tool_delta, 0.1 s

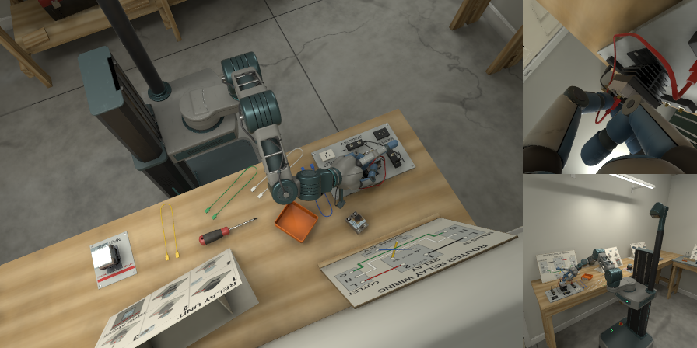R 273 1040 445, 80 44 40, -43 -4 90, 1, tips 0 -6 155, -24 0 99, 0 13 156, -126 0 136. Base. Camera 1996, -7 92 38, 100 7 0

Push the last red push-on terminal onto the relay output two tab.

R501501501500500500515t500491499i500500500m500506500r500500500 B500500500
